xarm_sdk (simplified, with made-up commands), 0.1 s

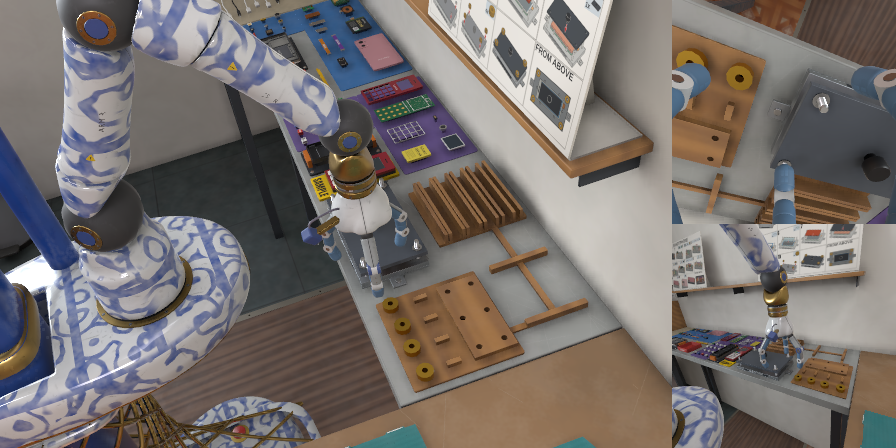R 403 -137 933, 0 -1 -100, 26 96 -1, 106, tips 0 -64 147, 51 29 147, -52 30 147. Base. Camera 189 -841 1695, 18 72 -68, 91 -38 -17
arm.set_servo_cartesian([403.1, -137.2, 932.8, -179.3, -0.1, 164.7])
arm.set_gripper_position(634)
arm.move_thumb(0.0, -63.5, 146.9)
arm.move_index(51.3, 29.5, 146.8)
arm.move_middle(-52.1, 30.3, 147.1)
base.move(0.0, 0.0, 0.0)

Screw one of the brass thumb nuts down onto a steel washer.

arm.set_servo_cartesian([405.5, -153.9, 933.2, -179.3, -0.1, 189.8])
arm.set_gripper_position(531)
arm.move_thumb(0.0, -56.4, 146.9)
arm.move_index(41.3, 23.5, 146.8)
arm.move_middle(-43.1, 24.9, 147.1)
